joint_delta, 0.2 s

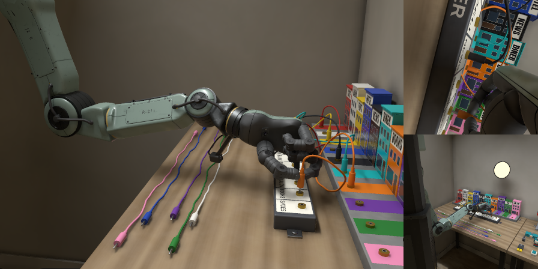R joints 45 11 91 -36 -32 -38, 477 -558 68, -20 -91 -35, 97 -24 7, 0, tips 22 41 129, 26 65 131, 8 54 76, -13 51 68. Torso joints 541. Base. Camera 12 -1022 330, 46 84 -28, 88 -48 -1

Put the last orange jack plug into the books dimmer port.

R500499499500501500501t502512494i502489493m500500500r500500500 B500500500
